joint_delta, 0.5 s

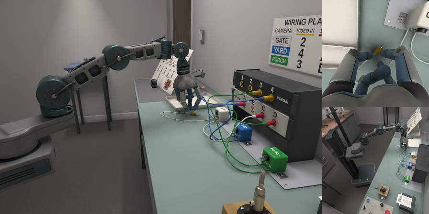R joints -13 26 58 37 29 78 110, 740 -140 42, 7 -12 -99, -88 -48 0, 21, tips 0 -20 157, 30 0 158, 0 20 157, 24 0 98. Torso joints 532. Base. Camera 63 -824 393, 57 75 -34, 79 -61 -3

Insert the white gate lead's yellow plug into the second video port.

R752219572391365593717501i500500499m500500500r500500500
